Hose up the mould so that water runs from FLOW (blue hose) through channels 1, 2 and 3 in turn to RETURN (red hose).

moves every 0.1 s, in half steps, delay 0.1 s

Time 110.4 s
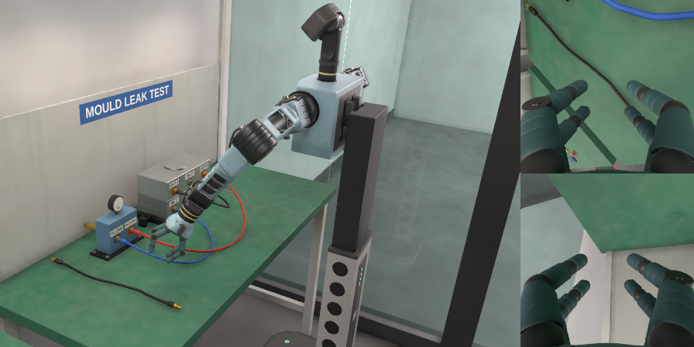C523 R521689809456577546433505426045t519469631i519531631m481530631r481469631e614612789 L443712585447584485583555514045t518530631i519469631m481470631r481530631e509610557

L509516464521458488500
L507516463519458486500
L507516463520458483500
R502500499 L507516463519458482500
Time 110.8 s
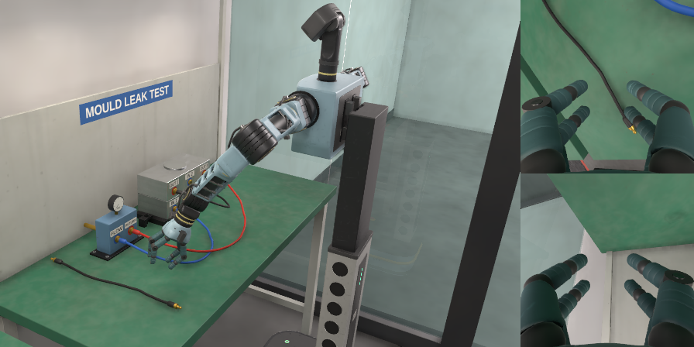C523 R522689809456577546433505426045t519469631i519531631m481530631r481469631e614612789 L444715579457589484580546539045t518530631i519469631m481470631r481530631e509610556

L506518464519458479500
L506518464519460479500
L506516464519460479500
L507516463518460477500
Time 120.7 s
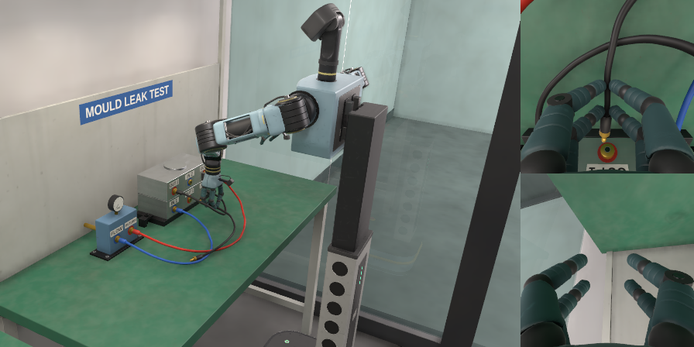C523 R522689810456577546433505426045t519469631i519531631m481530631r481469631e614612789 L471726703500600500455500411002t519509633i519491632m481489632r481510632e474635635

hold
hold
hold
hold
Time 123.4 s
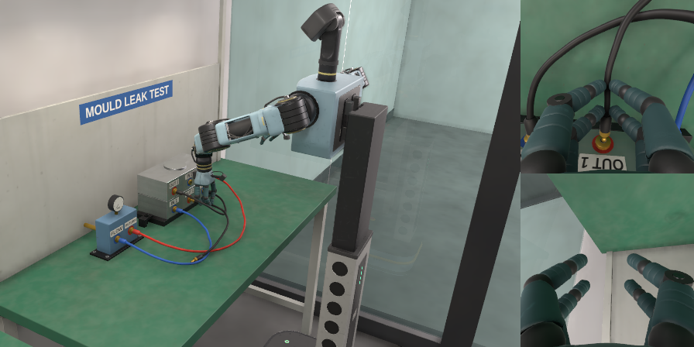C523 R522689810456577546433505426045t519469631i519531631m481530631r481469631e614612789 L465726706507600497464500407003t519510633i519491632m481489632r481510632e477636640

L491498501504500509500
L488498501504500509500
L485498503504500509500
L481498504
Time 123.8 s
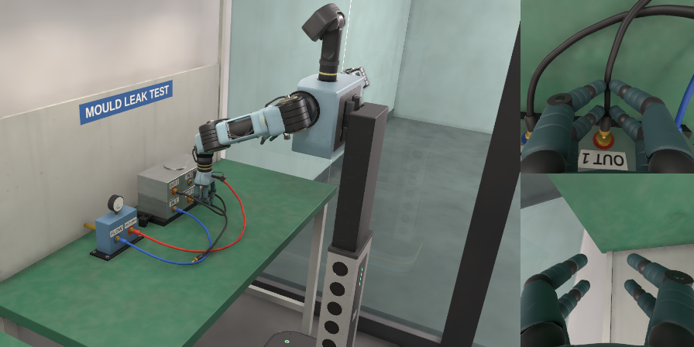C523 R522689809456577546433505426045t519469631i519531631m481530631r481469631e614612789 L464726707504600498463500407003t519510633i519491632m481489632r481510632e476636640

L476498508505500506500
L474498509
L470498509
L465498510502498503500
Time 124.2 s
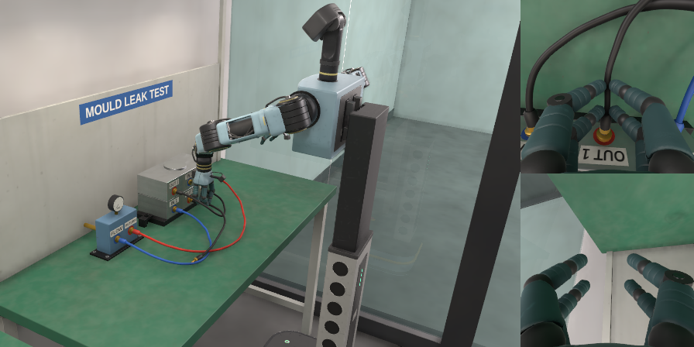C523 R522689809456577546433505426045t519469631i519531631m481530631r481469631e614612789 L463726707501600500463500407003t519510633i519491632m481489632r481510632e477636641

L465498510
hold
hold
hold
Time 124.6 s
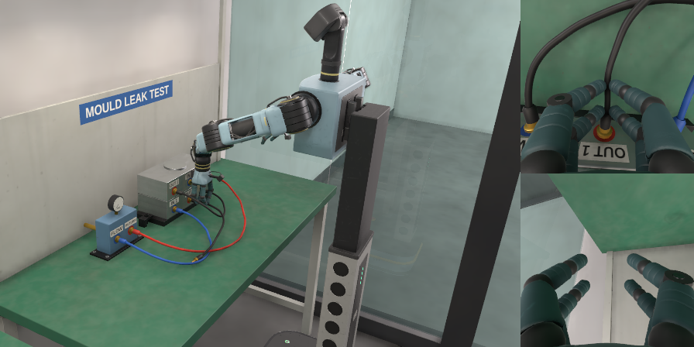C523 R523689809455577546433505426045t519469631i519531631m481530631r481469631e614612789 L461726708502600500463501407003t519510633i519491632m481489632r481510632e478637642

hold
L488498501
L501498494
L507498493e489490488
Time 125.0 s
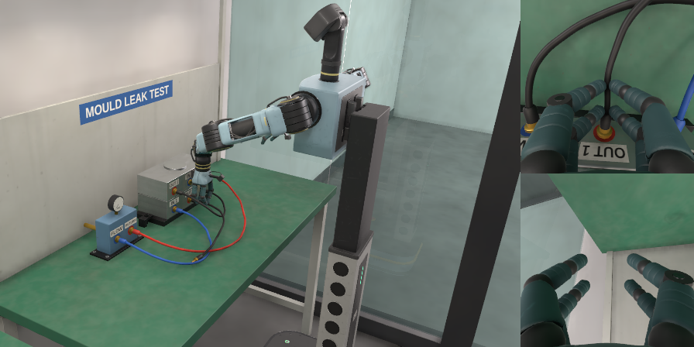C523 R523689809455577546433505426045t519469631i519531631m481530631r481469631e614612789 L462726708501600500463501407003t519510633i519491632m481489632r481510632e477637642

L510498493
L510498493
hold
hold
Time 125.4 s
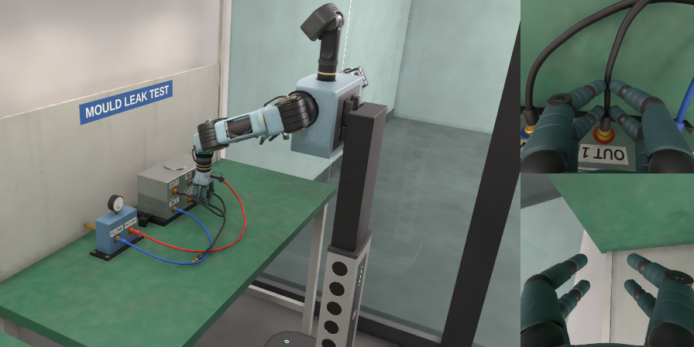C523 R521689810456577546433505426045t519469631i519531631m481530631r481469631e614612789 L462726707500600501464501407003t519510633i519491632m481489632r481510632e476635640

hold
hold
L500498497t500463472i500547456m500548456r500453456
L499498498t500474482i500537472m500537472r500463472
L499498498t500499495i500507493m500508493r500492493
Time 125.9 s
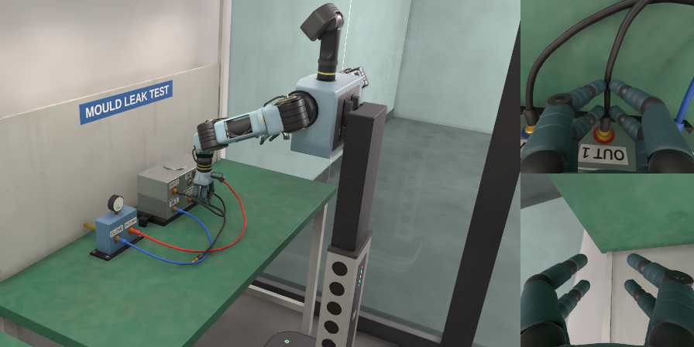C523 R521689810456577546433505426045t519469631i519531631m481530631r481469631e614612789 L462726707500600501464501407003t519510633i519491632m481489632r481510632e476635640

L500494497500500500500t500518499i500482499m500484499r500517499
L505482494t500520499i500477500m500479499r500521499
L511462492500498500500t500520500i500475501m500479500r500522500
L517434490501492502500t500508500i500488500m500489500r500511500
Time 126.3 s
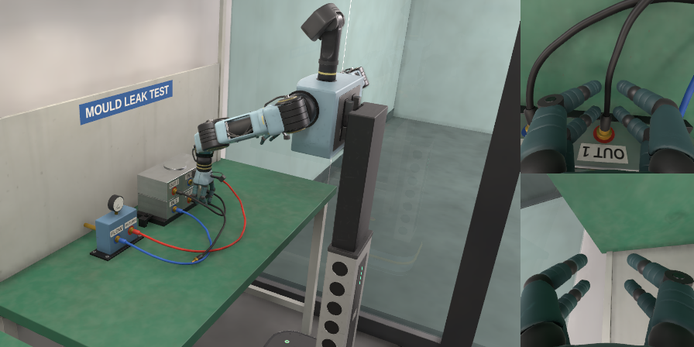C523 R522689810456577546433505426045t519469631i519531631m481530631r481469631e614612789 L462725707500600501464501407026t519523631i519481631m481480631r481520631e476635640

L519410489504484505500t500501500i500497500m500497500r500503500
L518394484507472507500e469444451
L516394474509462509500e472444444
L515412445509456506500e475450422
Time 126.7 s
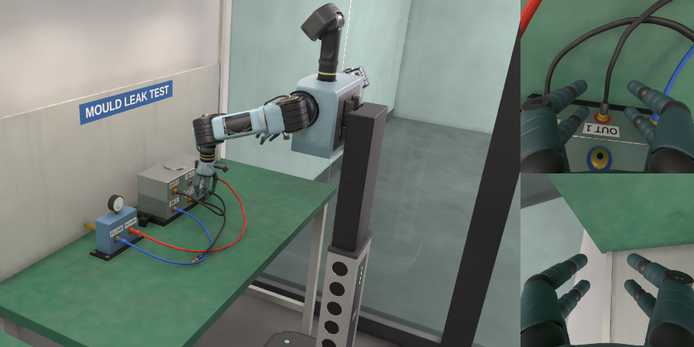C523 R522689810456577546433505426045t519469631i519531631m481530631r481469631e614612789 L465712706498600502471502404045t519531631i519469631m481469631r481530631e472629634

L515434415508452504500
L518452388507452503500
L519464373504450502500
L522470366504450502500
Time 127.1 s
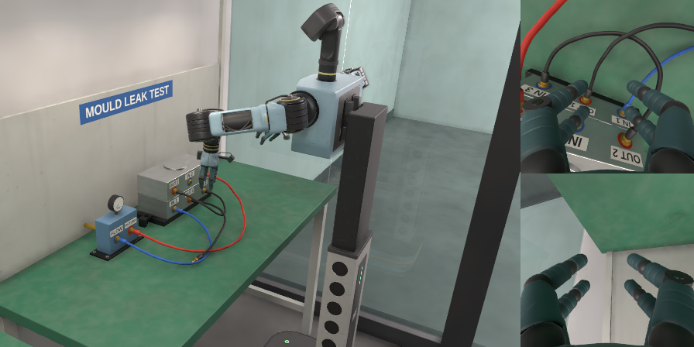C523 R522689810456577546433505426045t519469631i519531631m481530631r481469631e614612789 L467700695493600506496506400044t519530631i519470631m481470631r481530631e468621619

L522474366503450500500
L522482366503450500500
L520494367502450499500
L518512368500450497500
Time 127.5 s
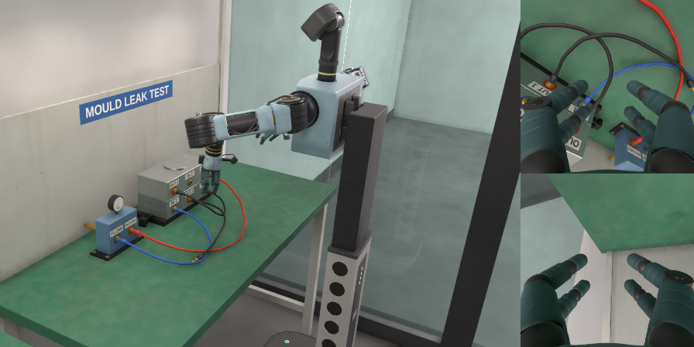C523 R522689809456577546433505426045t519469631i519531631m481530631r481469631e614612789 L470696677490599507520509402044t519530631i519470631m481470631r481530631e472619597

L516528372499450496500
L514550376500450493500
L515566383499452491500
L513584395497456490500e543500450
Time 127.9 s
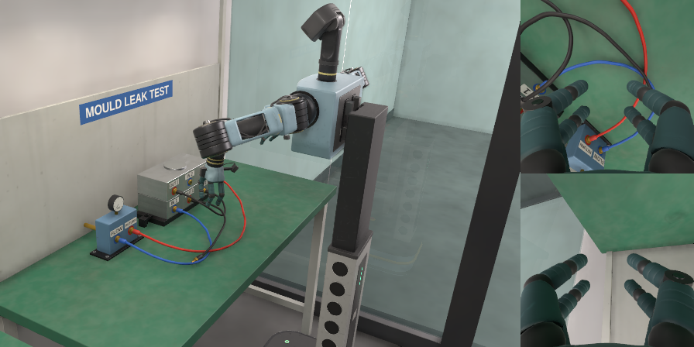C523 R522689809456577546433505426045t519469631i519531631m481530631r481469631e614612789 L473699653490599505550509414044t519530631i519470631m481470631r481530631e481618579

L511596406496460488500
L509598417496464488500
L507592428496468491500
L506574444497474492500
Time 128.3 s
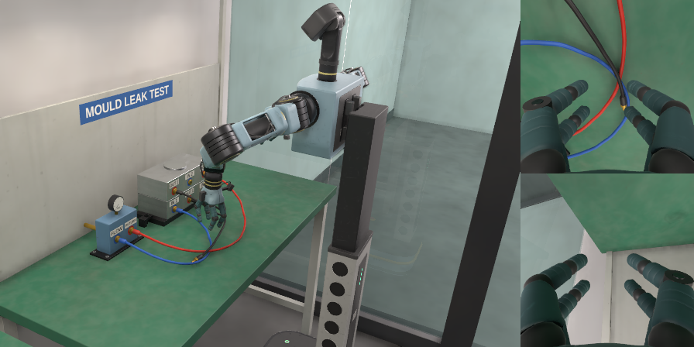C523 R522689809456577546433505426045t519469631i519531631m481530631r481469631e614612789 L475714637496600502569504428044t519530631i519470631m481470631r481530631e487619572

L504552460498482494500
L504530478
hold
hold
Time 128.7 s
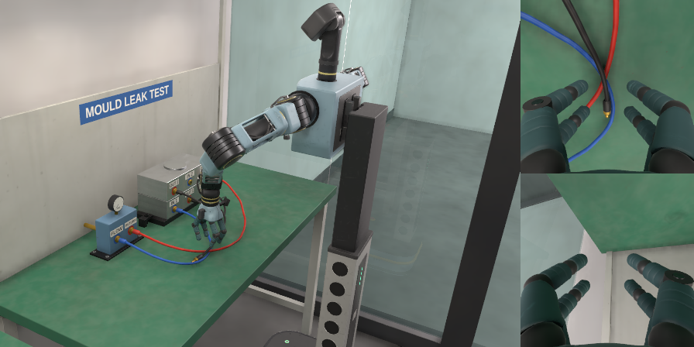C523 R521689809456577546433505426045t519469631i519531631m481530631r481469631e614612789 L475724630500600500577500437044t519530631i519470631m481470631r481530631e488621572

hold
hold
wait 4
L502502499503496498500t500488500i500512500m500512500r500488500
L500506497506492495500
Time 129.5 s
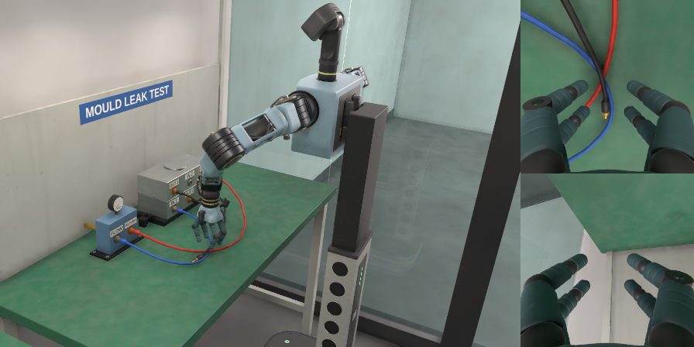C523 R522689809456577546433505426045t519469631i519531631m481530631r481469631e614612789 L475725630500600500578500437044t519530631i519470631m481470631r481530631e488621572

L499512496513488491500t500489500i500512500m500512500r500489500
L496516495518486487500t500490497i500517495m500517495r500483495
L495518494521484485500t500498500i500503500m500503500r500497500
L494522495522484486500t500488495i500519492m500519492r500481492
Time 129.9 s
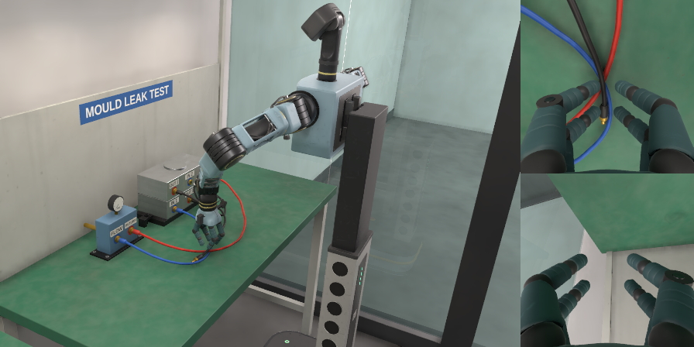C523 R522689809456577546433505426045t519469631i519531631m481530631r481469631e614612789 L475727629505600508582500442012t519515630i519487630m481487630r481513629e489621571

L495532494517486490500t500502502i500495502m500496502r500504502
L496540495511490495500t500503502i500494502
L499538498
L502528499
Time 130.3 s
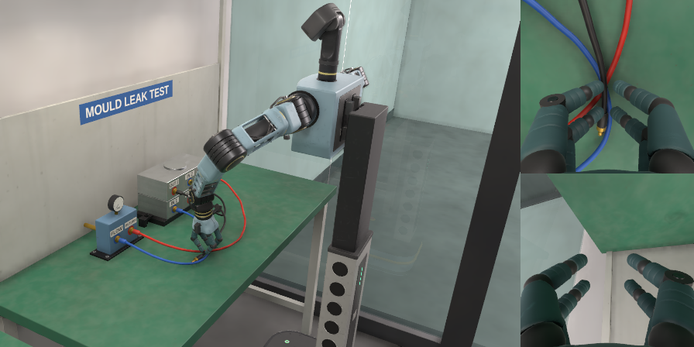C523 R522689809456577546433505426045t519469631i519531631m481530631r481469631e614612789 L474732629510598517586500448012t519515631i519487630m481487630r481513630e489622571

L502516499t500501500
Lm500497500
Lm500497501r500501500
hold
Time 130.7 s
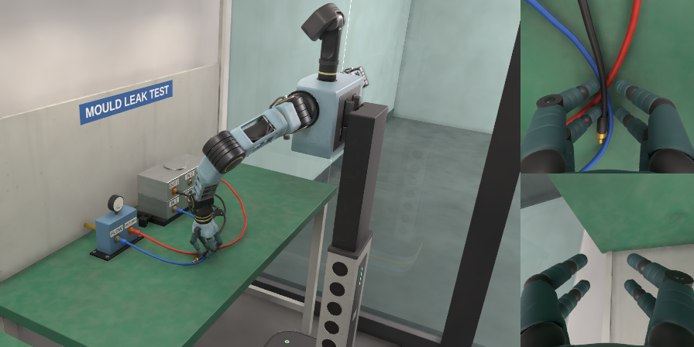C523 R522689809456577546433505426045t519469631i519531631m481530631r481469631e614612789 L474735629510598518586500449017t519516631i519484631m481485630r481516631e489624572

Lm500497501
hold
hold
Lm500497501
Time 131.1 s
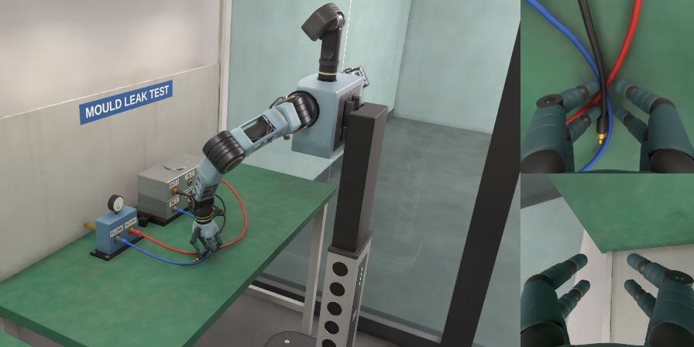C523 R522689809456577546433505426045t519469631i519531631m481530631r481469631e614612789 L474735629510598518586500449017t519516631i519483631m481484631r481517631e489624572

hold
hold
Lt500495500i500505500m500503501r500495500
hold
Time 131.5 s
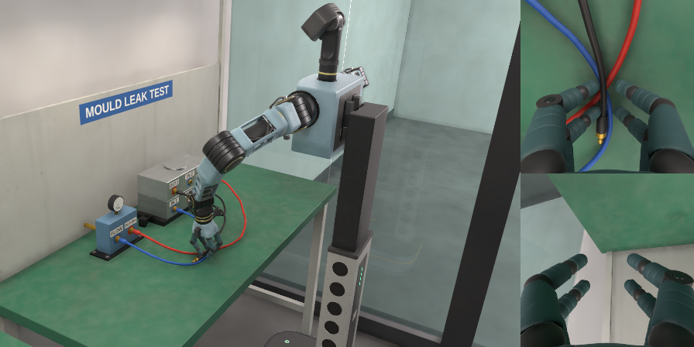C523 R522689809456577546433505426045t519469631i519531631m481530631r481469631e614612789 L474735629510598518586500449017t519516631i519483631m481484631r481516631e489624572

Lt500495500i500505500m500504500r500495500
Lt500495500i500505500m500505500r500495500
Lt500495500i500506500m500505500r500495500
Lt500494500i500506500m500505500r500495500
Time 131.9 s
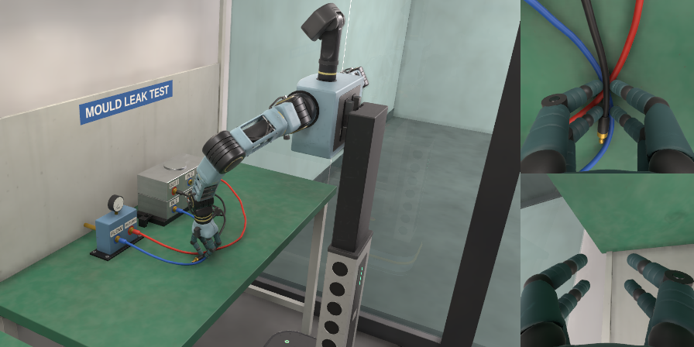C523 R522689810456577546433505426045t519469631i519531631m481530631r481469631e614612789 L474735629510598518586501449007t519510632i519487632m481487631r481511631e489624572

Lt500493499i500507499m500501499r500494499
Lt500497499i500502499r500493499
Lm500500499r500492499
Li500503498r500494499
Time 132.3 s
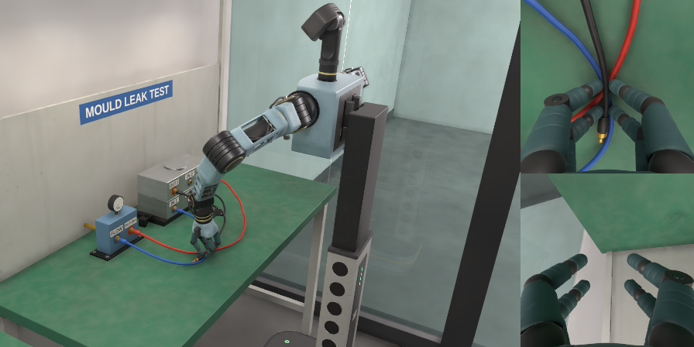C523 R522689809456577546433505426045t519469631i519531631m481530631r481469631e614612789 L474735629510598517586500449006t519509633i519487633m481487631r481509632e489624572

Lt500485493i500521490m500517493r500482490
Lt500473484i500538475m500535479r500465475
Lt500464473i500549457m500546461r500455456
Li500549456
